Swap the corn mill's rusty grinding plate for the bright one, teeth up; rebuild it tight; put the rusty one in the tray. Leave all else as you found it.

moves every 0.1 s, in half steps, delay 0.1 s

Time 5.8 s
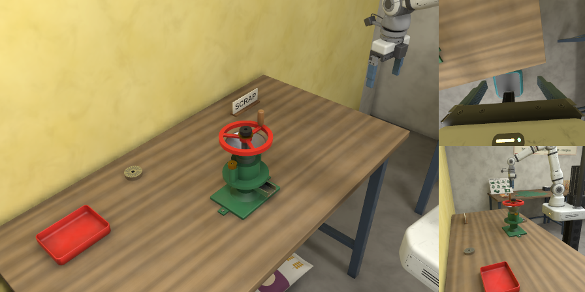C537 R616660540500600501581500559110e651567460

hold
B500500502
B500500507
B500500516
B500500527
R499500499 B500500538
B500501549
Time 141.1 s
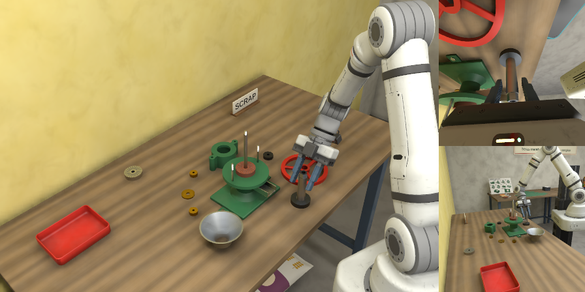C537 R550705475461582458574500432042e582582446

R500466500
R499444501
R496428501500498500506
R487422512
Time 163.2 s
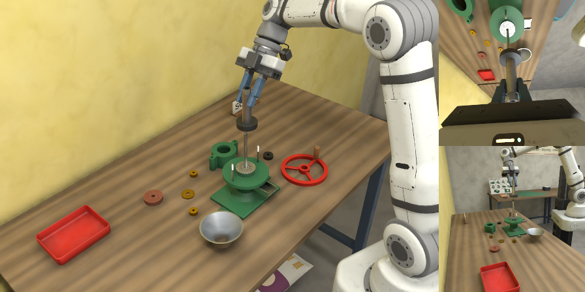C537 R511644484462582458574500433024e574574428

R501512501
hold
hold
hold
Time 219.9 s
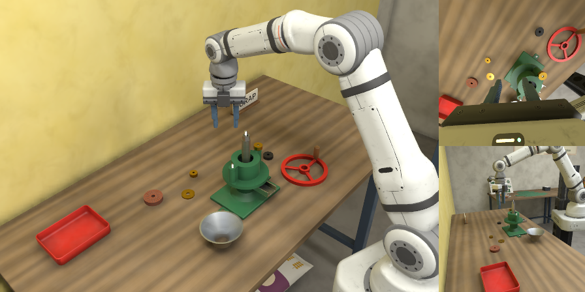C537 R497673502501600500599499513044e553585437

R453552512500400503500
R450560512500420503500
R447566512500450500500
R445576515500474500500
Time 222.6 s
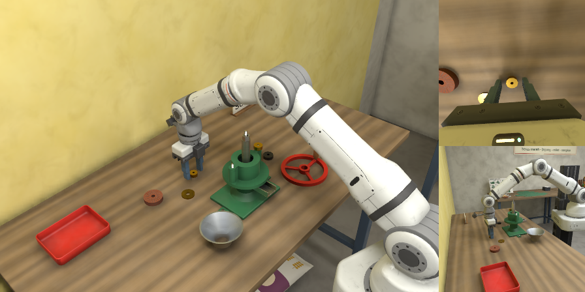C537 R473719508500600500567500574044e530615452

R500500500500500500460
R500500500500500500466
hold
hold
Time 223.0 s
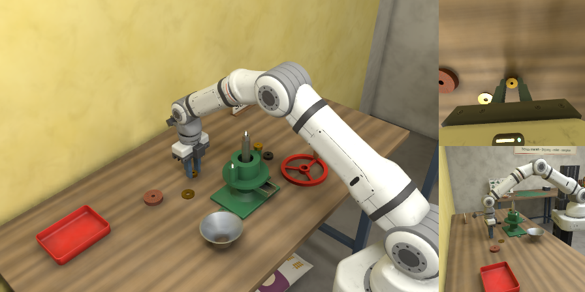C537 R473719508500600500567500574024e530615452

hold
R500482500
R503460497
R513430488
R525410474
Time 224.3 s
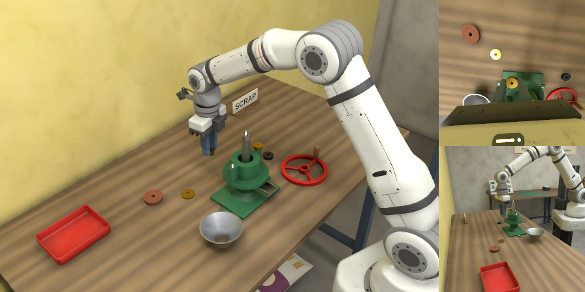C537 R489684491500600500543500590024e549584433

R519476479500382500500
R520476481500380500500
R519480479499380499500
R520480481499380501500
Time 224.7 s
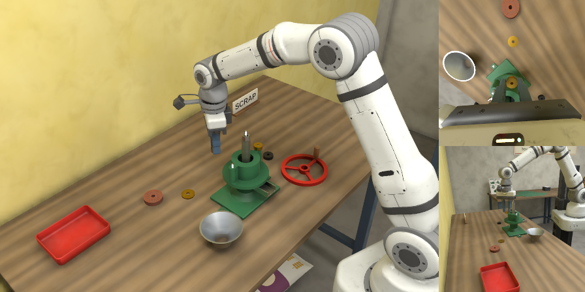C537 R493679487500600500463500593024e553580428

R520480478499380501500
R520480478499380501500
R520484478500380500500
R520486478500382500500
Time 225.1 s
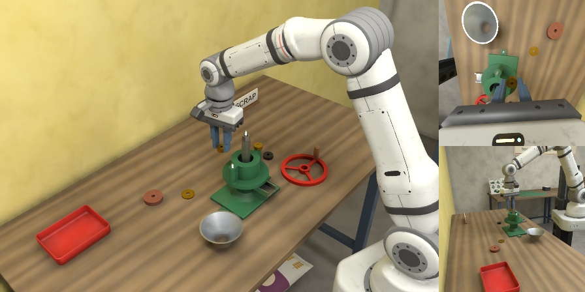C537 R497676482500600500406500535024e558577424

R523490475499386501500
R525498474499396501500
R522514479499420501500
R514528486500448500500
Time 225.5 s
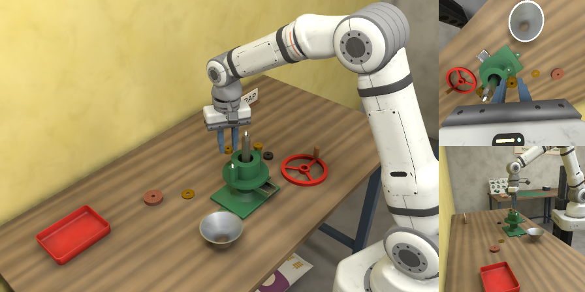C537 R502675477500600500408500460024e562574420

R507532493500474500500
R503526497
R500514500500498500500
hold
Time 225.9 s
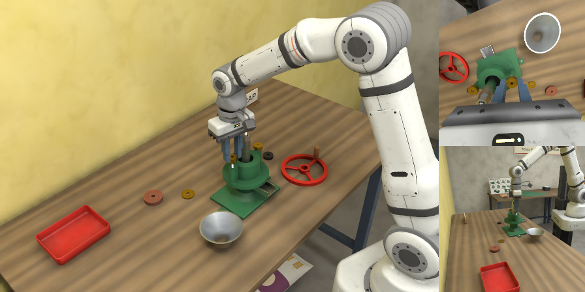C537 R503680476500600500416500445024e561575421

hold
hold
R500500500
R500504500
R501512499
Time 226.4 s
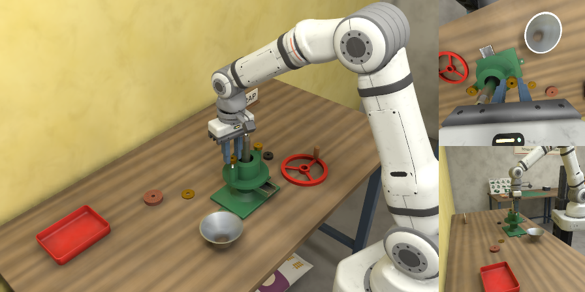C537 R503681476500600500416500445024e560575421

R501516499
R500518500
R500516500
hold
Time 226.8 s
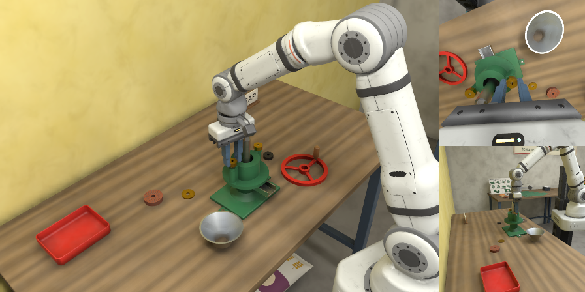C537 R503684476500600500416500445024e559575422

hold
R500502500500546500500
R500502500501592499500
R500502500501618499500
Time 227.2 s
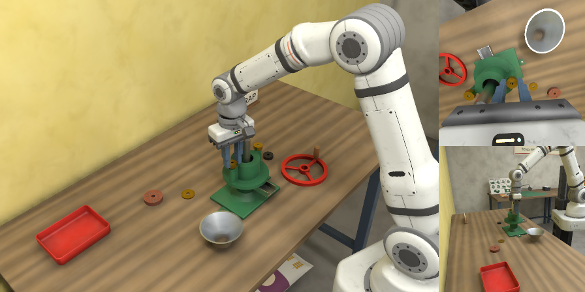C537 R503684476500600500407500463024e559575422

R500502500501620499500
R500502500501620499500
R500502500501620499500
R500500500500620497500
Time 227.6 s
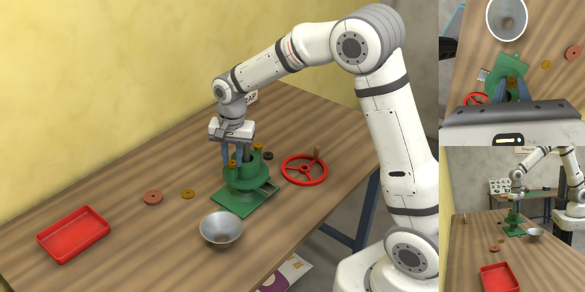C537 R503684476500600500410500543024e559575422

R500500500499620499500
R500500500500620500500
R500500500501618499500
R500500500501618499500
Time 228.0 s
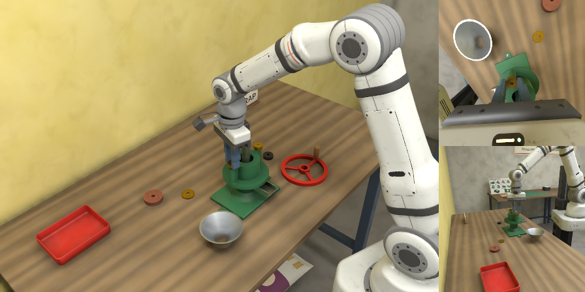C537 R503685476500600500471500596024e559575422

R500500500501618499500
R500500500500620500500
R500500500500620500500
R500500500501618499500
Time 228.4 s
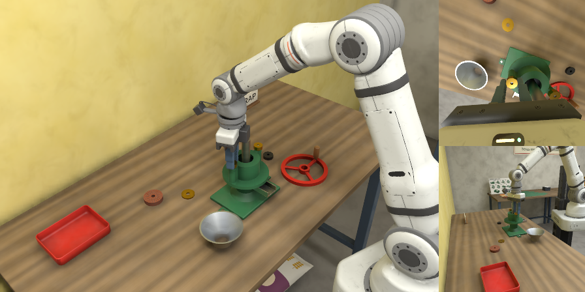C537 R503685476500600500551500586024e559576423

R500500500501618499500
R500500500501618499500
R500500500501620499500
R500500500500620497500
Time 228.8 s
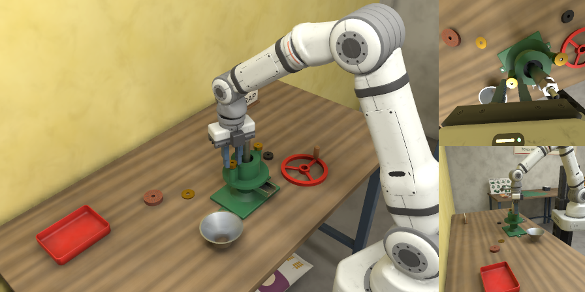C537 R503685476500600500598500520024e559575422

R500500500500618497500
R500500500500618497500
R500500500501618499500
R500500500501620499500
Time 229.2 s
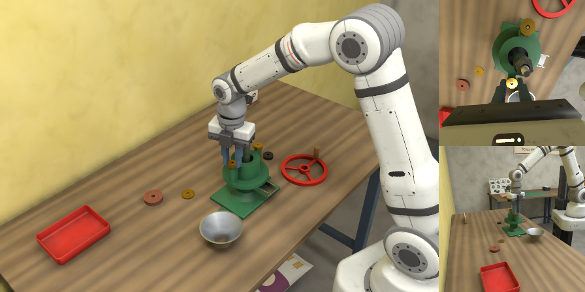C537 R503685476500600500581500441024e559576423

R500498500500620497500
R500498500500618497500
R500498500501618499500
R500498500501618499500
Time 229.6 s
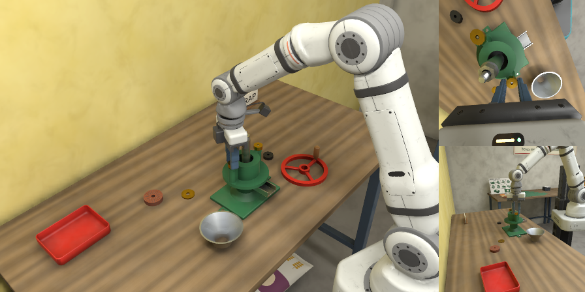C537 R503685476500600500511500401024e559576423

R500498500501612499500
R500498500501574499500
hold
hold
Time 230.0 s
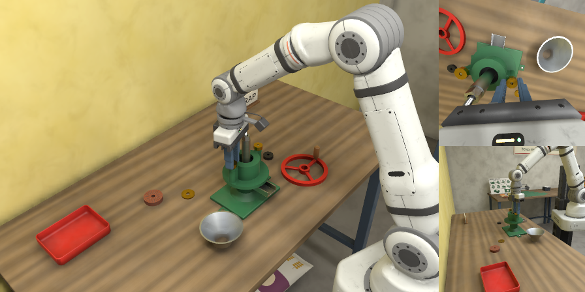C537 R503685476500600499450500413024e559576423

hold
R500498500501500501510
R500498500501500501509
hold
hold
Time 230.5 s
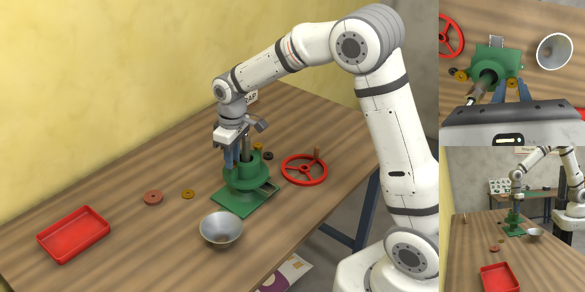C537 R503684476500600500450500413033e559575423

R500500500500476500500
R500500500500432500500
R500500500500396500500
R500500500500382500500
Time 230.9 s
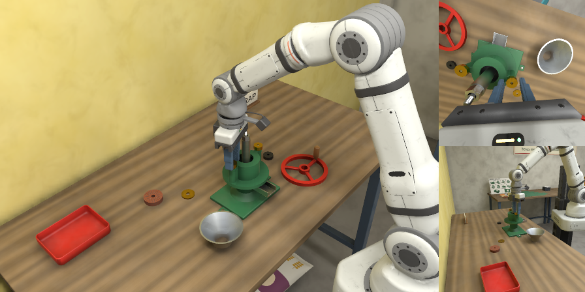C537 R503684476500600500478500403033e559575422

R500500500499380501500
R501500499499380501500
R500500500499380501500
R500500500500380500500
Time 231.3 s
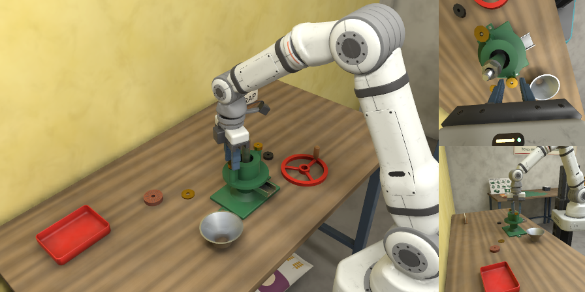C537 R503685476500600500557500418033e559575422

R500500500500382500500
R500500500500382500500
R500500500499380501500
R500500500499380501500
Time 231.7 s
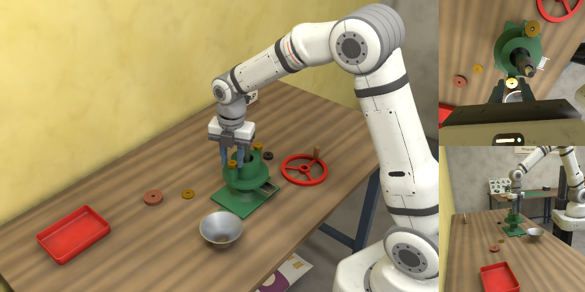C537 R503685476500600500599500487033e559575422

R500500500499380501500
R500498500500380500500
R500498500500380500500
R500500500500380500500
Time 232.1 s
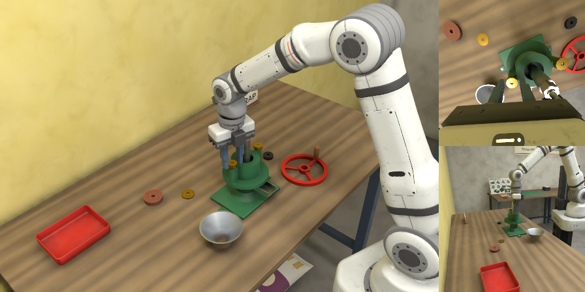C537 R503684476500600500575500566033e559575422

R500500500499382501500
R500500500499382501500
R500500500500380500500
R500500500500380500500
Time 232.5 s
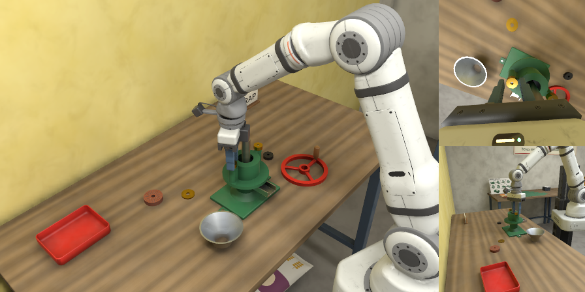C537 R503685476500600500502500600033e559575422

R500500500500380500500
R501500501499380501500
R500500500499380501500
R500500500499382501500
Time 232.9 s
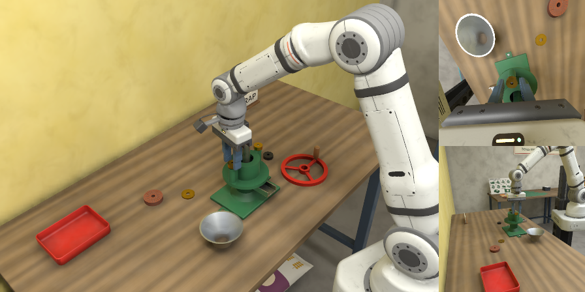C537 R503685476500600500427500568033e559576423

R500500500500406500500
R500500500500450500500
hold
hold
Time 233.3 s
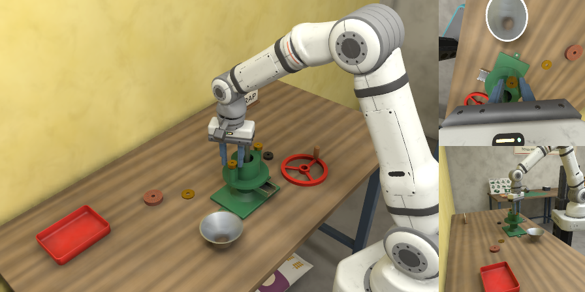C537 R503685476500600500402500522033e559576423

R500498500500500500467
hold
hold
hold
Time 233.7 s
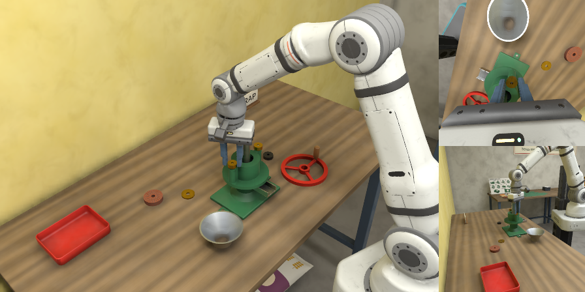C537 R503684476500600500402500521024e559576423

R500500500
hold
R500500500500526500500
R500500500500570500500
R500500500501604499500
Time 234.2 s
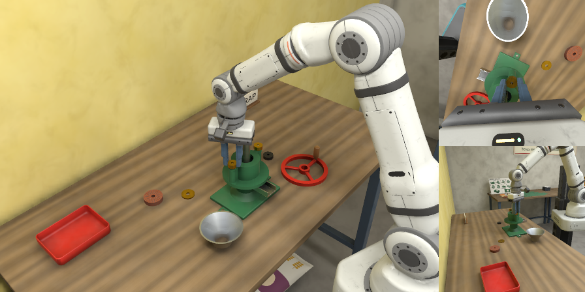C537 R503684476500600500406500533024e559576423

R500500500501618499500
R500500500501620499500
R500500500501620499500
R500500500501620499500
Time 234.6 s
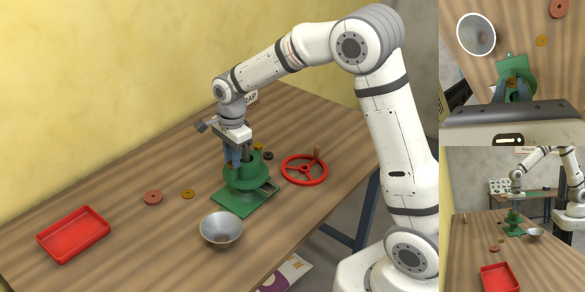C537 R503684476500600500459500591024e559576422

R500500500501620499500
R500500500501620499500
R500500500501618499500
R500500500501618499500
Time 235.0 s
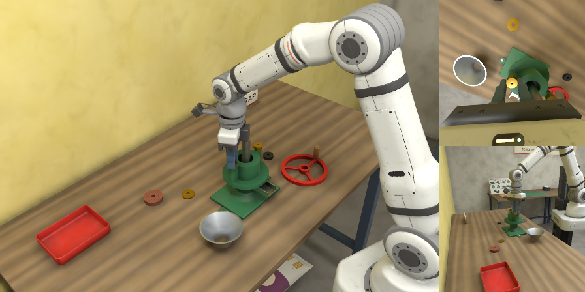C537 R503684476500600500541500591024e559576423

R500500500501620499500
R500500500501620499500
R500500500501620499500
R500500500501620499500
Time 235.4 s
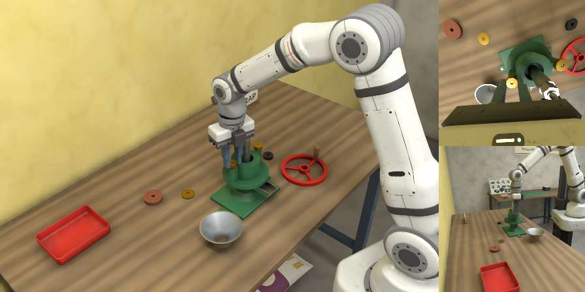C537 R503685476500600500595500532024e559576423

R500500500501620499500
R500500500500620497500
R500500500500620497500
R500500500500620497500
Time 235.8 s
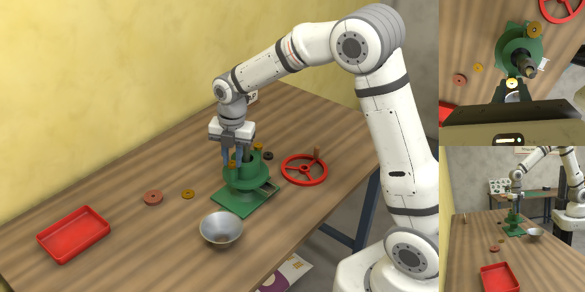C537 R503685476500600500587500450024e559576423

R500500500501618499500
R500500500501618499500
R500500500501620499500
R500500500501620499500
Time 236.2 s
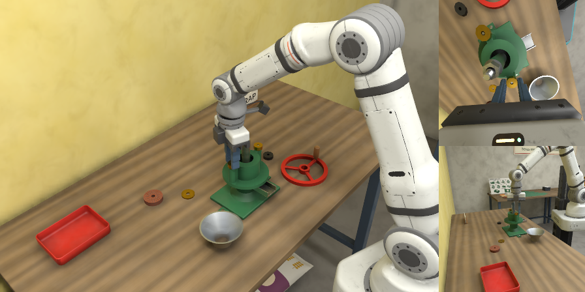C537 R503685476500600500522500402024e559576423

R500500500501620499500
R500500500500596500500
R500500500500550500500
hold
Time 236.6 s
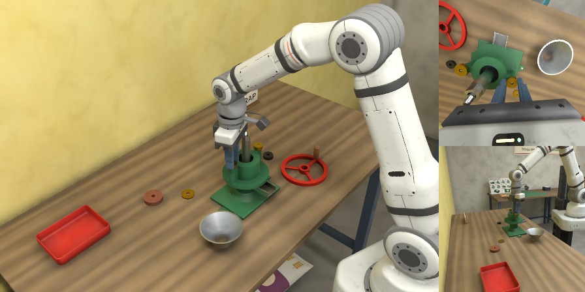C537 R503685476500600500451500413024e559576423

R500500500500502500500
hold
hold
R500500500500500500510
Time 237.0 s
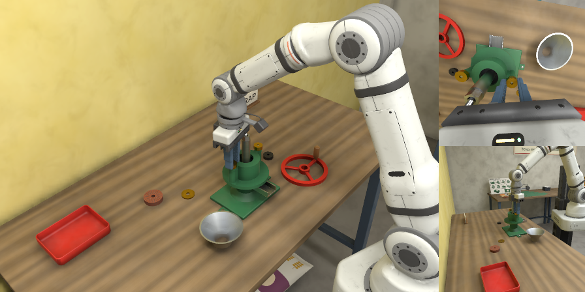C537 R503685476500600500449500414024e559576423

R500500500500500500509
hold
hold
R500500500500474500500
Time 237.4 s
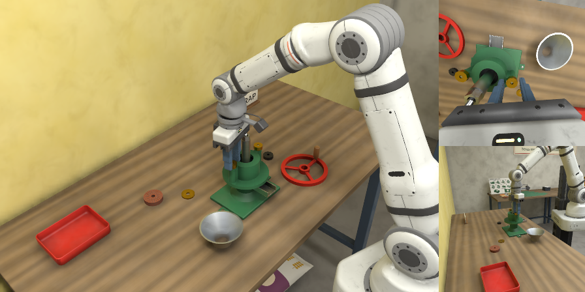C537 R503685476500600500449500414033e559576423

R500500500500430500500
R500500500500396500500
R500500500499382501500
R500500500499380501500
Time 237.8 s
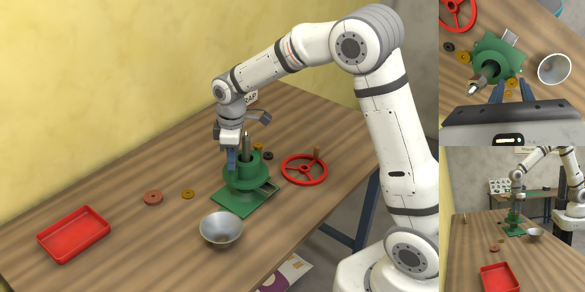C537 R503685476500600500509500400033e559576423

R500500500499380501500
R500500500500380500500
R500500500499380501500
R500500500499382501500
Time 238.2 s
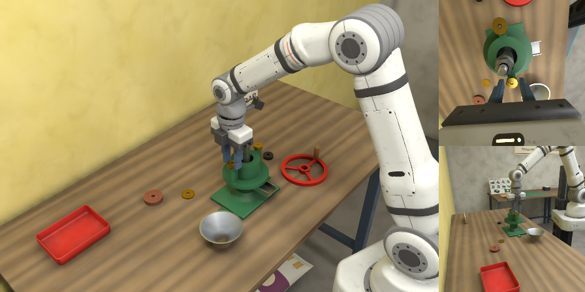C537 R503685476500600500580500440033e559576423

R500500500499382501500
R501500499500380500500
R500498500500380500500
R500498500499380501500
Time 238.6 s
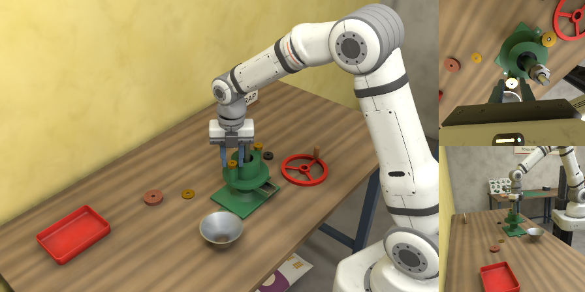C537 R503685476500600500598500519033e559576423

R500500500499380501500
R500500500499380501500
R500500500500382500500
R500500500500382500500
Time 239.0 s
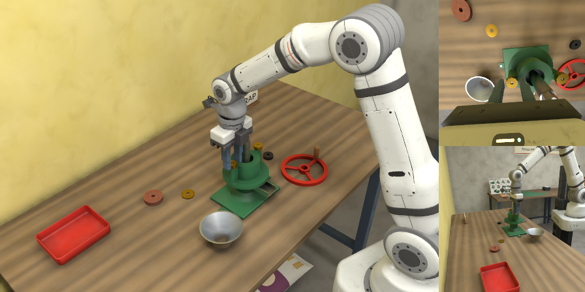C537 R503685476500600500552500586033e559576423

R500500500499380501500
R500500500499380501500
R500500500499380501500
R500500500500380500500
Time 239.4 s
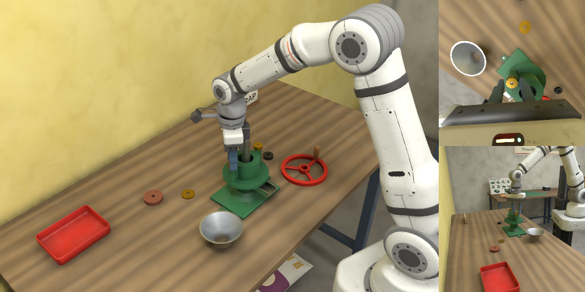C537 R503685476500600500471500596033e559576423

R500498500500380500500
R500500500499380501500
R500500500499382501500
R500500500499406501500
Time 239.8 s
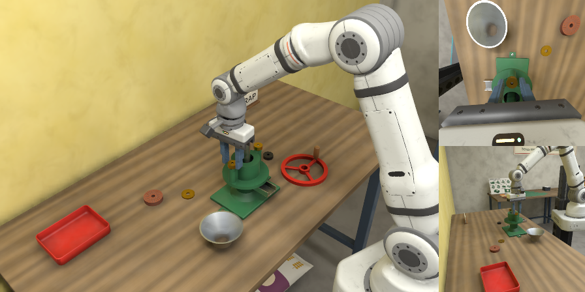C537 R503685476500600500410500543033e559576423

R500500500500450500500
hold
hold
R500498500500500500467
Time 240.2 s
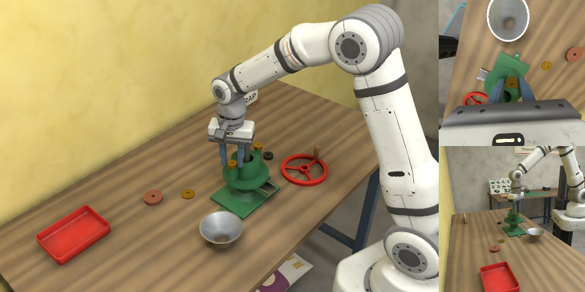C537 R503685476500600500402500522033e559576423

hold
hold
R500500500
hold
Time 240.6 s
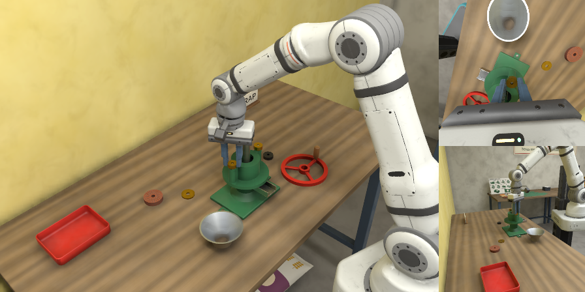C537 R503685476500600500402500522024e559576423

hold
R500500500500526500500
R500500500500570500500
R500500500501604499500
R500500500501618499500
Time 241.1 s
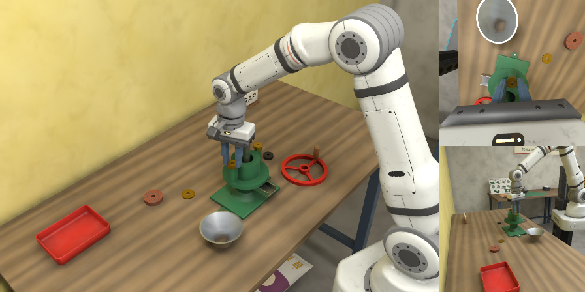C537 R503685476500600500419500559024e559576423

R500500500501620499500
R500500500501620499500
R500500500501620499500
R500500500501620499500
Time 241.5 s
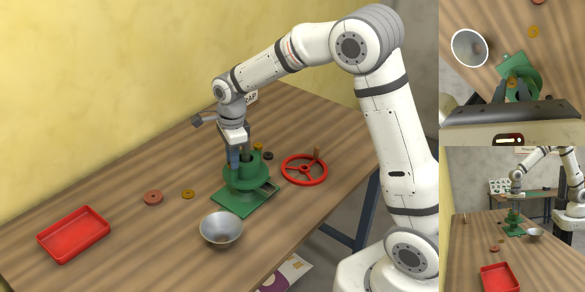C537 R503685476500600500489500599024e559576423

R500500500501620499500
R500500500501618499500
R500500500501618499500
R500500500501620499500
